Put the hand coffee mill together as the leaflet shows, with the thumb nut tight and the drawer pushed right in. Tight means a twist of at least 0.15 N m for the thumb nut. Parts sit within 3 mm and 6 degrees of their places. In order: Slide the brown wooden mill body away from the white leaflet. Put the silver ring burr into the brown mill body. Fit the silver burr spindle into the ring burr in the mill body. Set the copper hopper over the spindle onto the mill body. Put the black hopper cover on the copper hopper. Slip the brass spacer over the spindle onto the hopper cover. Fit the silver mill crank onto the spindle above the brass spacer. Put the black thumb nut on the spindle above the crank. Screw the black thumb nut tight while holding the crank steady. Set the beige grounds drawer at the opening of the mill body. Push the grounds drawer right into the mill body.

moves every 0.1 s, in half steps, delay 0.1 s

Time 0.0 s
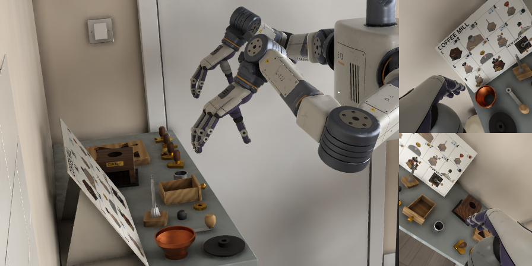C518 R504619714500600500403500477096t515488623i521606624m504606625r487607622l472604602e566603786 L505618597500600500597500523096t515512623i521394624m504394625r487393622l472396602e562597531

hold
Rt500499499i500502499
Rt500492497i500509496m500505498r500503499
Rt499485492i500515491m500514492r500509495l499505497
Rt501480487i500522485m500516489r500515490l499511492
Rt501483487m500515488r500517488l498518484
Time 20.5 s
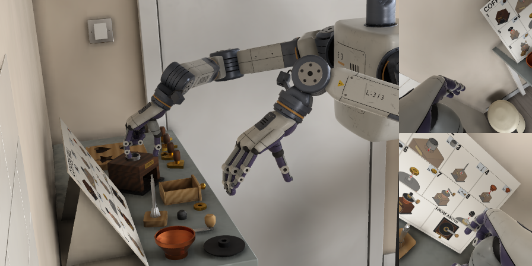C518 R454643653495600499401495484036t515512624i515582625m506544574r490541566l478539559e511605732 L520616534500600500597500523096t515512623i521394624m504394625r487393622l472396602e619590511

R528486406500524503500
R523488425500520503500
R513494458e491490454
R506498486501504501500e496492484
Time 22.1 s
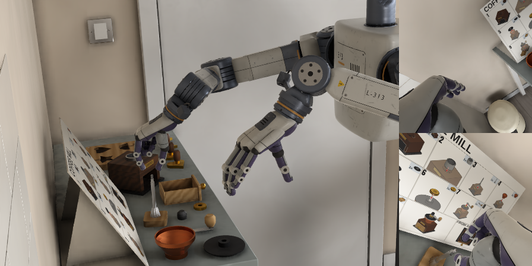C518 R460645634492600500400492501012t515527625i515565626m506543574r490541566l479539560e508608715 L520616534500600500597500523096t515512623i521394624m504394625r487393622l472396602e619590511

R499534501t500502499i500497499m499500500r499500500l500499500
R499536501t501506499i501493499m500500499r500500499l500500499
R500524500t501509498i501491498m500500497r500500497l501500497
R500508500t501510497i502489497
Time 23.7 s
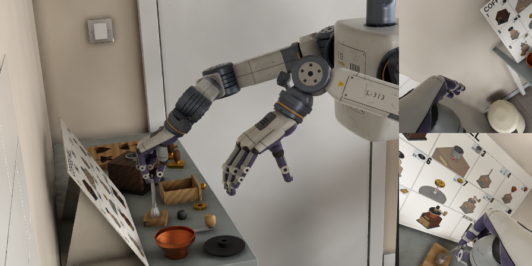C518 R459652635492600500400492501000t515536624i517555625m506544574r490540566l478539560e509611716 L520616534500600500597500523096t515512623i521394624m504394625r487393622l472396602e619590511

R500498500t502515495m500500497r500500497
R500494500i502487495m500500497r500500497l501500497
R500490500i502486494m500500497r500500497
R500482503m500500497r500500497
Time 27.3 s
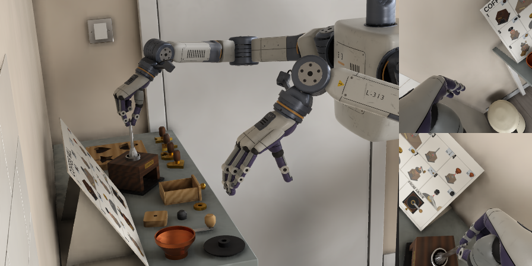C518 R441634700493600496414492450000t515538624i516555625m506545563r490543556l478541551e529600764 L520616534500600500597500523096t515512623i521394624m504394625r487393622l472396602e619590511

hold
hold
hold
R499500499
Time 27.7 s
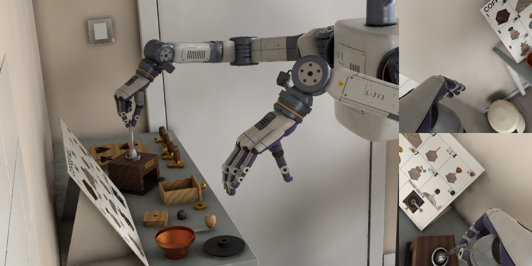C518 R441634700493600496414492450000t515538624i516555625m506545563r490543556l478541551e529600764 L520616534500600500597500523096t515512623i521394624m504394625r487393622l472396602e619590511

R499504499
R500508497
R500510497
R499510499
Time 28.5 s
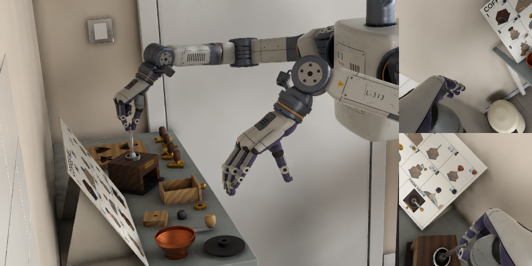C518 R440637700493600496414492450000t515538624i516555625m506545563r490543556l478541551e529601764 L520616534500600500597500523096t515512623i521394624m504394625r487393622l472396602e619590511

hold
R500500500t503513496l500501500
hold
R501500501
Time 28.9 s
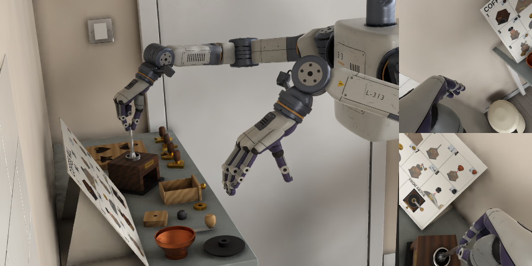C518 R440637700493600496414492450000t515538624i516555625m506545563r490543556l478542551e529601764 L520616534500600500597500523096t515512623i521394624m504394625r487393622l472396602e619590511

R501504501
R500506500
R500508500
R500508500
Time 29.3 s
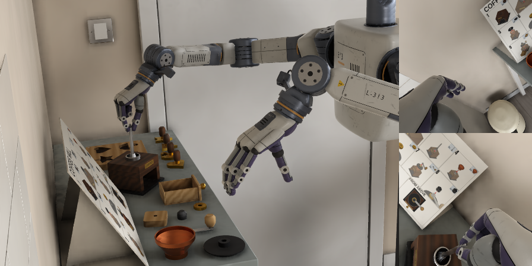C518 R440638700493600496414492450000t516538624i516555625m506545563r490543556l478542551e529601764 L520616534500600500597500523096t515512623i521394624m504394625r487393622l472396602e619590511

R500506500
hold
hold
hold
R500500500
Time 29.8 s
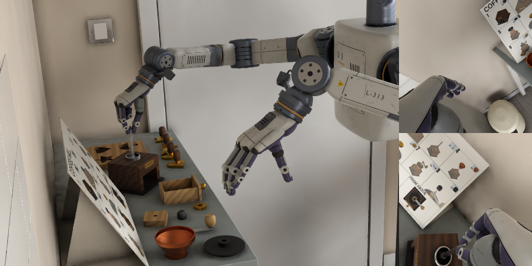C518 R440639700493600496414492450000t516538624i516555625m506545563r490543556l478542551e529601764 L520616534500600500597500523096t515512623i521394624m504394625r487393622l472396602e619590511

R500502500
R500506500
R500506500
R500506500
R500504500
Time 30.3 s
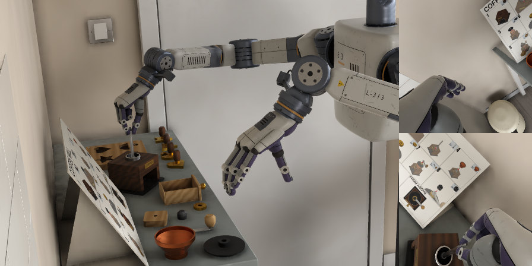C518 R440640700493600496414492450000t516538624i516555625m506545563r490543556l478542551e530602764 L520616534500600500597500523096t515512623i521394624m504394625r487393622l472396602e619590511

hold
hold
R499502501t502511496i502490496
Rt500499500i500505501m500497509r500500501
Rt500479503i502527503m498506539r500499502l500499501
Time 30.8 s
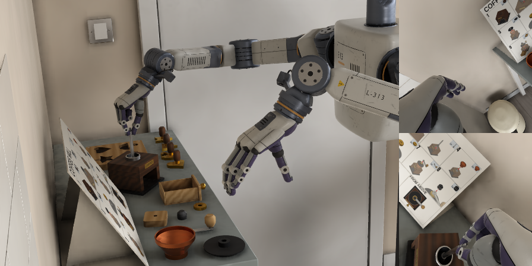C518 R440641700493600496414492450000t516538624i516555625m506545563r490543556l478542551e529602764 L520616534500600500597500523096t515512623i521394624m504394625r487393622l472396602e619590511

R500502500t498460501i505541501m497539558r500499504l500500503
Rt500458499i504540498m499557548r500498508l501498506
Rt500469496i506523497m501554522r500498507l501498507
Ri504511498m503529504r500500504
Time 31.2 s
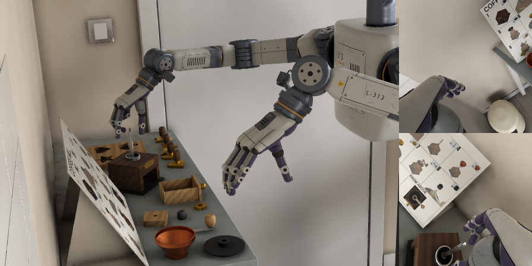C518 R440641700493600496414492450078t515499626i520598626m504586624r490541562l478541555e529602764 L520616534500600500597500523096t515512623i521394624m504394625r487393622l472396602e619590511

Rt500493498i503505499m502513500r500500502l500499503
Rt500497499m501505500r500500502
Rr500499501
R500498500r500499501
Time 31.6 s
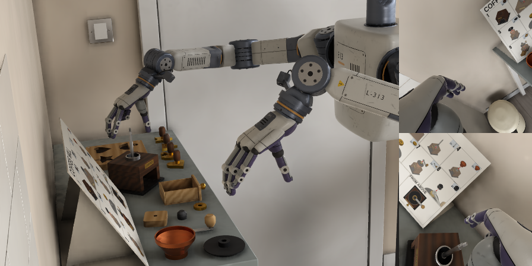C518 R440641700493600496414492450096t515488623i524605624m507606625r490541566l478539559e529602764 L520616534500600500597500523096t515512623i521394624m504394625r487393622l472396602e619590511

R502480496
R503462489
R515470454501498499500
R526494416e476498473
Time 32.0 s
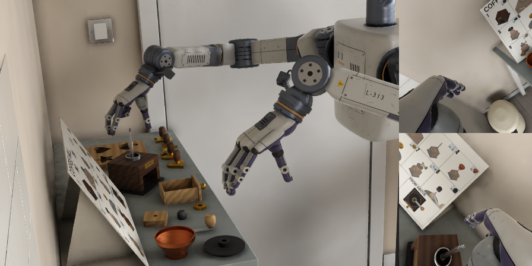C518 R440636698493600496414492450096t515488623i524606624m507606626r490540566l478539559e528601763 L520616534500600500597500523096t515512623i521394624m504394625r487393622l472396602e619590511

R532514392501496499500e469504463
R532520390501496499500e466506457
R535524390501496499500
R535522390501496499500
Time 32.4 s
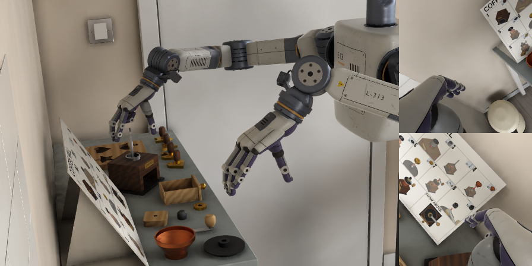C518 R447639676495600497415494447096t515488623i524606624m507606626r490540566l478539559e521602754 L520616533500600500597500523096t515512623i521394624m504394625r487393622l472396602e619591511

R534524392501496499500
R533524391500496497500
R533526394500496497500
R533526391501496499500
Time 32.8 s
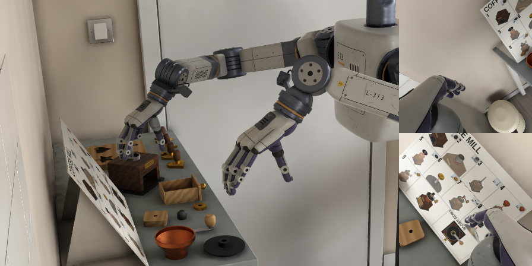C518 R455644653496600497417495445096t515488623i524606624m507606626r490540566l478539559e514606740 L520616534500600500597500523096t515512623i521394624m504394625r487393622l472396602e619591511

R533526394501496499500e474512421
R533524391501496499500e477508418
R533524394501496499500e481510414
R536528391501496499500e487516412
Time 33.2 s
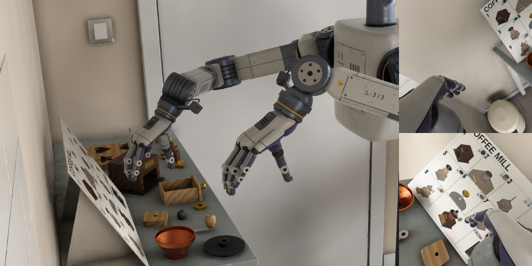C518 R462649631498600498418497443096t515488623i524606624m507606626r490540566l478539559e509609722 L520616534500600500597500523096t515512623i521394624m504394625r487393622l472396602e619590511

R534528392501496499500e491514408
R533526391501496499500e497514405
R533526394501496499500e503510405
R534526395500496500500
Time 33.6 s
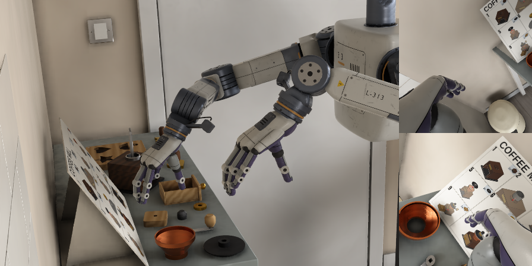C518 R469655608499600500420499440096t515488623i524606624m507606626r490540566l478539559e509612702 L520616534500600500597500523096t515512623i521394624m504394625r487393622l472396602e619590511

R528522406500496500500
R522520426
R515512457500498500500
hold
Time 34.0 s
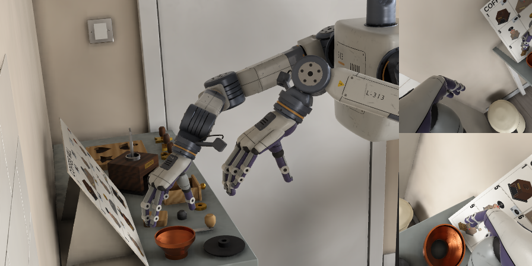C518 R475659590500600500421500438096t515488623i524606624m507606626r490540566l478539559e511613687 L520616533500600500597500523096t515512623i521394624m504394625r487393622l472396602e619590511

R500500500
hold
hold
hold
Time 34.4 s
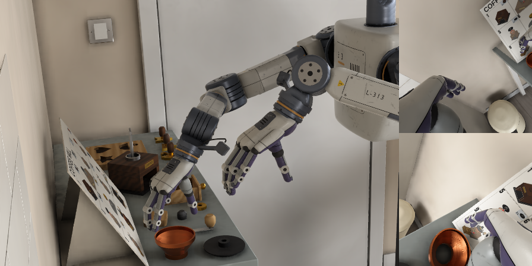C518 R475660590500600500422500438096t515488623i524606624m507606626r490540566l478539559e511613687 L520616534500600500597500523096t515512623i521394624m504394625r487393622l472396602e619590511

hold
hold
hold
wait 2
R497524500
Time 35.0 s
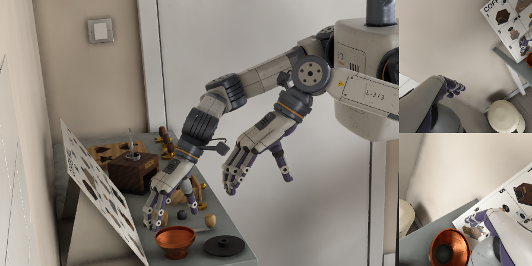C518 R475660590500600500422500438096t515488623i524606624m507606626r490540566l478539559e511613687 L520616534500600500597500523096t515512623i521394624m504394625r487393622l472396602e619590511

R497548500
R500556500
R500544500e507518499
R500528500e503506500
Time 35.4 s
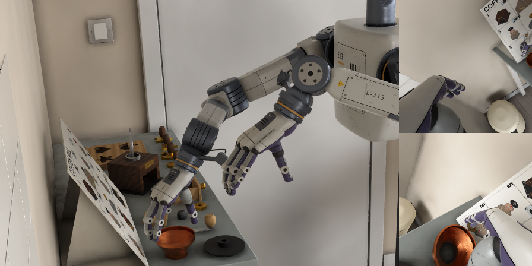C518 R475668590500600500422500438096t515488623i524606624m507606626r490540566l478539559e513618686 L520616534500600500597500523096t515512623i521394624m504394625r487393622l472396602e619590511

hold
hold
hold
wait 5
R500500500500498500500t500508502i500494501m500495500
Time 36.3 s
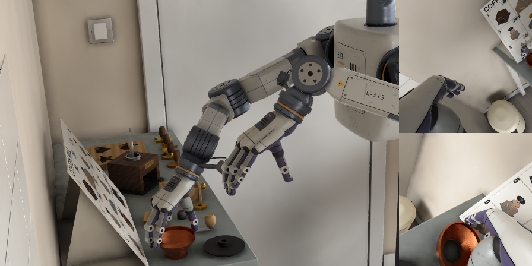C518 R475671590500600500422500438096t515488623i524606624m507606626r490540566l478539559e513618686 L520616534500600500597500523096t515512623i521394624m504394625r487393622l472396602e619590511

R500502500t500510502i500492501
Rt500509501i500493501
R500502500500502500500t500501500i500499500m500496500
R500500500m500496500
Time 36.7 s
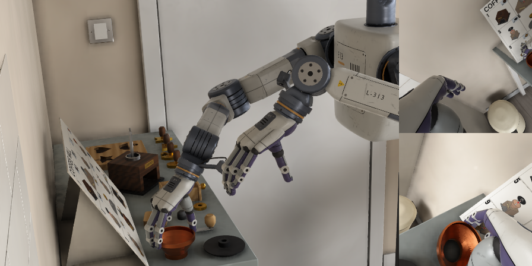C518 R475671590499600500422500438093t515493624i524601625m506601625r490540566l478539559e513618686 L520616534500600500597500523096t515512623i521394624m504394625r487393622l472396602e619590511

R499496501i499500501m500495500
R498486504t500509502i499496501m500499500
R497472511t500517502i499492501m500497500r500500498l501500498
R488458538t500522502i500489501m500494500r500500497
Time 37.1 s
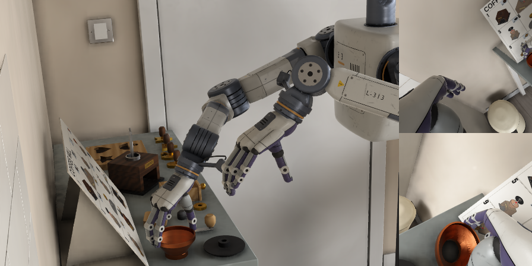C518 R474668591500600500422500438090t515495624i524600625m506600625r490540566l479539559e512617688 L520616533500600500597500523096t515512623i521394624m504394625r487393622l472396602e619590511

R479448568t500521502m500492501r500500497l501501497
R472444588i499488502m500491500r500500497
R470444595t500519501r500500497l501500498e485472587
R469446596r500500497l500500498e489468589
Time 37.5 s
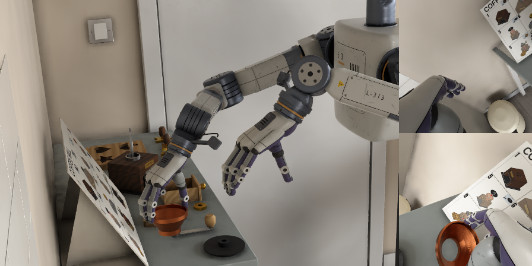C518 R469657607499600500422499438089t515496624i524600625m506600625r490540562l479540556e509613704 L520616534500600500597500523096t515512623i521394624m504394625r487393622l472396602e619590511

R470446598
R470448598t501519502r500500497l500500498
R469450599
R469452599m500492501r500501497l500501498
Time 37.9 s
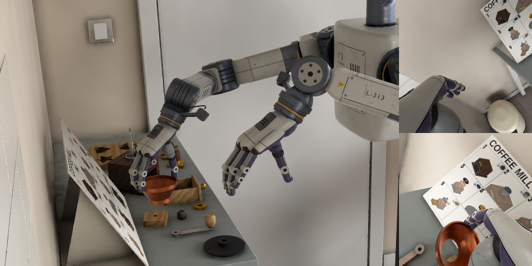C518 R463647627499600500422499438089t515495624i524600625m506599625r491540559l479540553e509607721 L520616534500600500597500523096t515512623i521394624m504394625r487393622l472396602e619590511

R469450599e514470577
R470452598
R469452599r499501499l500501499
R469454599
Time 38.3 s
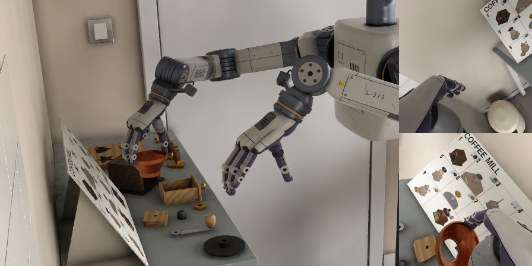C518 R456637648499600500422499438089t515495624i524600625m506599626r490541557l478541552e512602737 L520616534500600500597500523096t515512623i521394624m504394625r487393622l472396602e619590511

R469454602
R469458602500502497500r500502499
R470458601
R467458603e526474549
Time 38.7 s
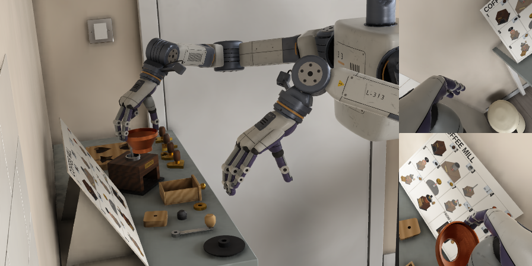C518 R450627670500600500421500439089t515495624i524600625m506599626r490543556l478542551e517598749 L520616534500600500597500523096t515512623i521394624m504394625r487393622l472396602e619590511

R469462602
R467466603
R469474599
R474488587
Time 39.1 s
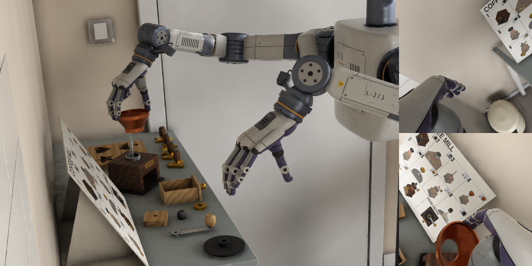C518 R443620691500600500421500439089t515495624i524600625m506599626r490543556l478542551e522595757 L520616534500600500597500523096t515512623i521394624m504394625r487393622l472396602e619591511

R482504560
R490508531
R495504510501500501500
R500500500
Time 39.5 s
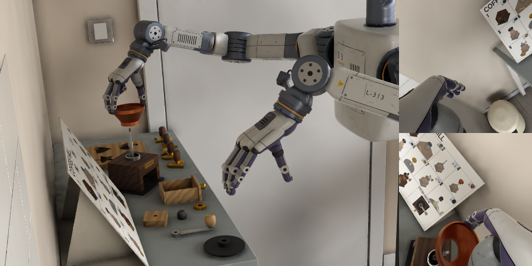C518 R440621699500600500421500438089t515495624i524600625m506599626r490543556l478542551e524595759 L520616534500600500597500523096t515512623i521394624m504394625r487393622l472396602e619591511

hold
R500504500
R500528500501500501500
R499558501503500503500
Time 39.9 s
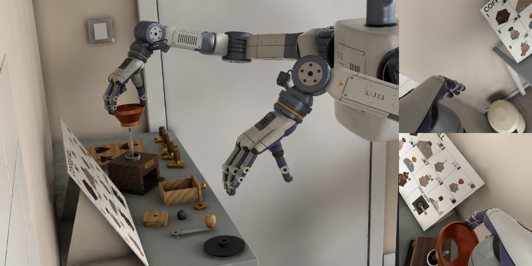C518 R440623699499600500421500438089t515495624i524600625m506599626r490543556l478542551e524596759 L520616534500600500597500523096t515512623i521394624m504394625r487393622l472396602e619591511

R499582501506500503500t502519502
R497588503506500503500e508522506
R499584501
R500570500
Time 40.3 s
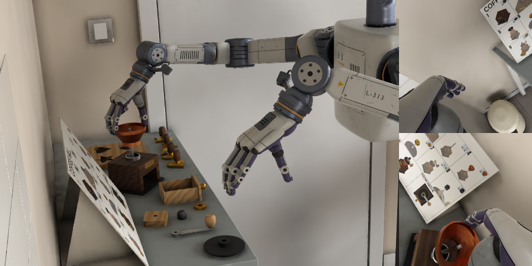C518 R439641700498600504421501438089t516495624i524600625m506599626r490543556l478542551e526601760 L520616534500600500597500523096t515512623i521394624m504394625r487393622l472396602e619591511

R501552499
R501536499
R500518500
hold
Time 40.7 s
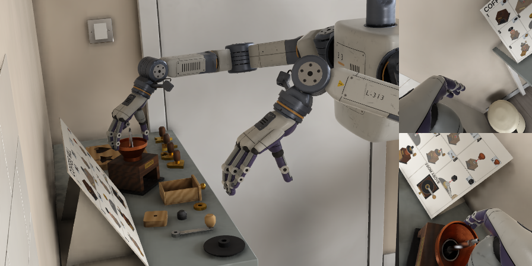C518 R440649700497600503421500438089t516495624i524600625m506599626r490543556l478542551e527604760 L520616534500600500597500523096t515512623i521394624m504394625r487393622l472396602e619591511

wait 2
R497506500
hold
R499506499t500519501
R500506497
R503506497
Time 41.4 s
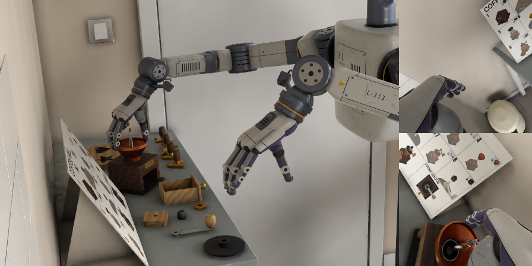C518 R439649700497600503421500438089t516495624i524599625m506599626r490543556l478542551e526604760 L520616534500600500597500523096t515512623i521394624m504394625r487393622l472396602e619591511

R504506499
R504504502
R504504504
R501504504
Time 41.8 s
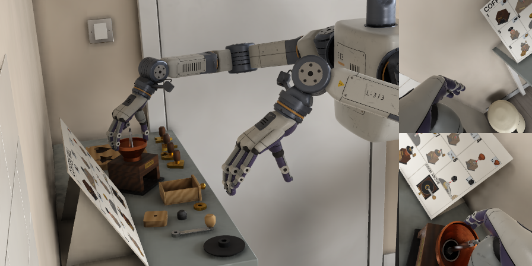C518 R440649699497600503421500439089t515495624i523600625m506599626r490543556l478542551e527604760 L520616534500600500597500523096t515512623i521394624m504394625r487393622l472396602e619591511

R498504504
hold
R497504503
R496504501
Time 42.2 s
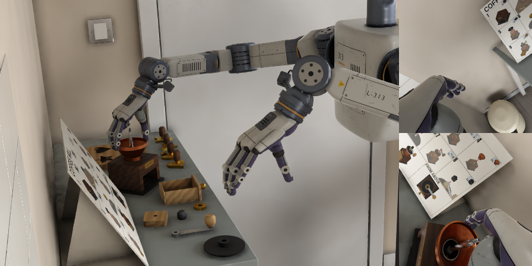C518 R440649700497600503421500438089t515495624i524600625m506599626r490543556l478542551e527604760 L520616533500600500597500523096t515512623i521394624m504394625r487393622l472396602e619591511

R496504498
R499504499
R503506500
hold
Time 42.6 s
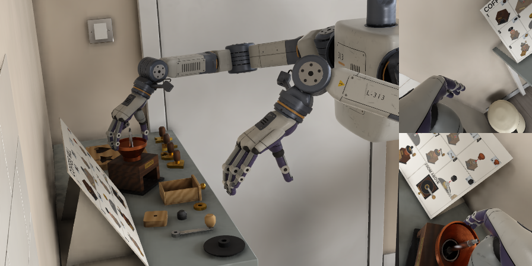C518 R439649700497600503421500438089t515495624i524599625m506599626r490543556l478542551e527604760 L520616534500600500597500523096t515512623i521394624m504394625r487393622l472396602e619591511

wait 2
Rt500509501i500494501m500496500
R500504500501498499500t501500500i500499500m500499500
Rt500498500i500502500m500502500
R501500501500502500500t500496500i500504500m500504500
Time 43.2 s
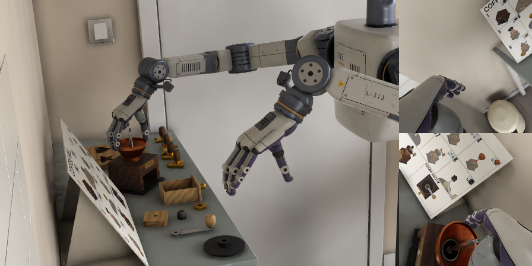C518 R439649700497600504422500438092t515493624i524601625m506600626r490543556l478542551e527604760 L520616534500600500597500523096t515512623i521394624m504394625r487393622l472396602e619591511

R501490501t500493499m500506500r500499502l500499502
R500476500i500504499m500505500r500497503l500499504
R500466500t500497500r500498506l500499503
R501464499i500501500r500499504l501498503
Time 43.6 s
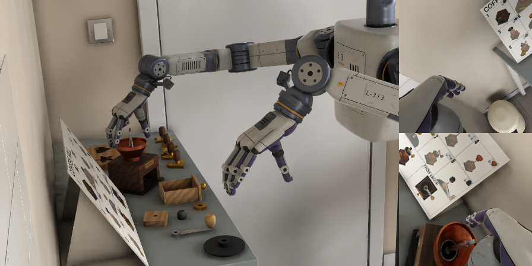C518 R440645700497600503421500439096t515486623i524606624m506606626r490540559l478540555e527603760 L520616534500600500597500523096t515512623i521394624m504394625r487393622l472396602e619591511

R500476500t500501500l501498503
Rr500500502l501499503
Rr500500502
Rr500500502l500500502
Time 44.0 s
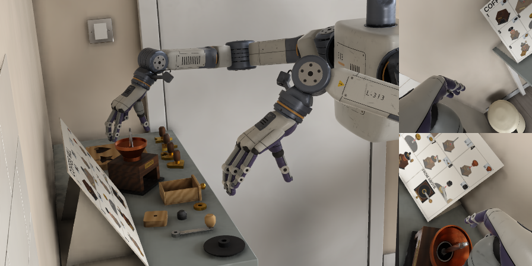C518 R440642700497600504421500439096t515487622i524605625m506606626r490540563l479539558e526602760 L520616534500600500597500523096t515512623i521394624m504394625r487393622l472396602e619591511

R502500496t500510502i500494501m500494500r500500503l500500502
R512492481t500516502i500488501m500488500
R524486461
R537490436499500499500i500494499m500489500
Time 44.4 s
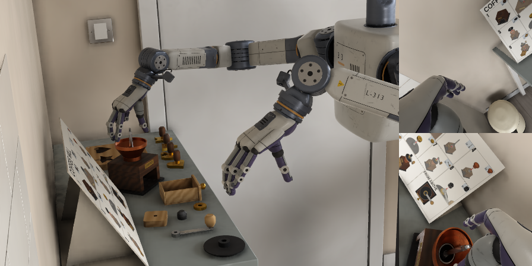C518 R442640696497600503421500439078t515501626i523593627m506596626r490540566l479539560e526602760 L520616534500600500597500523096t515512623i521394624m504394625r487393622l472396602e619591511

R549502417i500493499m500489500e489502485
R554512407t500502498i500491499m500488499e487502482
R556516408t500508499i500490499m500488499
R555520409t500510500i500489500m500493500
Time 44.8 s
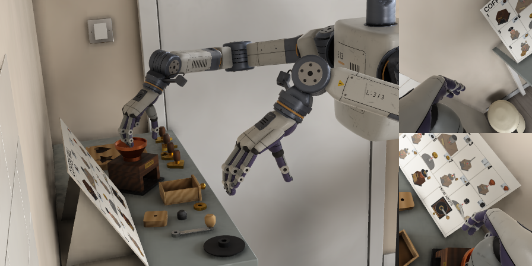C518 R453642678497600503421500439061t515507624i523583625m506582625r490540566l479539560e523603757 L520616534500600500597500523096t515512623i521394624m504394625r487393622l472396602e619591511

R553520410499500499500t500511500i500495500m500495500
R554522407t500504500i500495500m500496500
R555524409499498499500t500503500
R555524409t500499500i500499500m501500500
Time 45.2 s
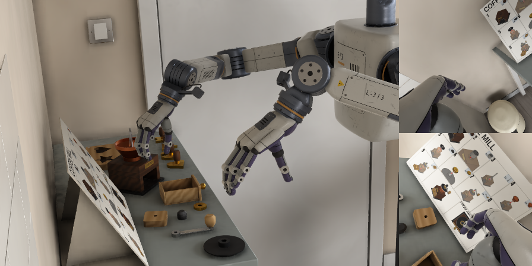C518 R464647659498600502421500439045t515515624i523576625m506576625r490540566l479539560e519607748 L520616534500600500597500523096t515512623i521394624m504394625r487393622l472396602e619590511

R555524409t500506500i500498500m500498500r500500499l500500499e476518444
R555526409499500499500t500503500i500499500m500500501r499500500l501500500e474516437
R553526410t500505499i500498500m500497500r500500499l500500499
R555528409t500499500i500501500m500501500r500500501l500500501
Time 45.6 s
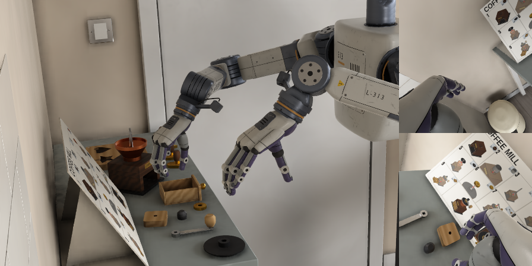C518 R476652640499600502421500438040t516519624i523574625m506575626r490540565l479539559e514611736 L520616534500600500597500523096t515512623i521394624m504394625r487393622l472396602e619590511

R553526410
R553526410499500499500m500501500
R553528410l501500500e491522422
R553528410e495520418
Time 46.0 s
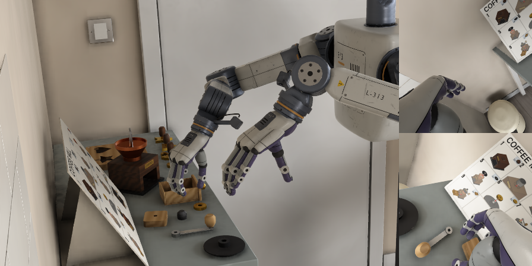C518 R488658621500600501421500438042t515518624i523575625m506575625r490540566l478539560e511617719 L520616534500600500597500523096t515512623i521394624m504394625r487393622l472396602e619590511

R553528410e500522414
R553528410e505524414
R552528412497500500500e509522415
R544524424
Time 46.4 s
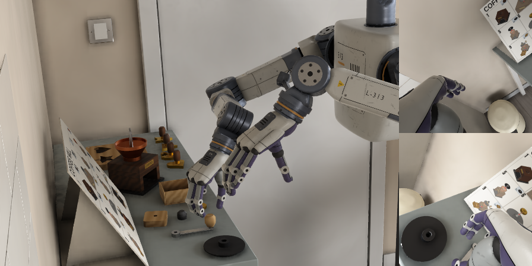C518 R499663602500600500421500438042t515518625i523575625m506575625r490540566l479539560e512622701 L520616534500600500597500523096t515512623i521394624m504394625r487393622l472396602e619591511

R536520442
R521510467
hold
hold
